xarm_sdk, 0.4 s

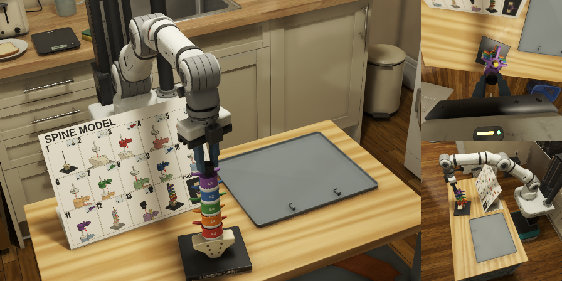R 735 -7 1125, 0 1 -100, -23 97 1, 25. Base. Camera 1769 -372 1893, -79 29 -54, 38 92 -6
arm.set_servo_cartesian([735.4, -7.3, 1125.2, 179.7, -0.1, -166.8])
arm.set_gripper_position(190)
base.move(0.0, 0.0, 0.0)

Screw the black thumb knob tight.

arm.set_servo_cartesian([734.2, -7.8, 1125.8, 180.1, -0.8, -221.3])
arm.set_gripper_position(0)
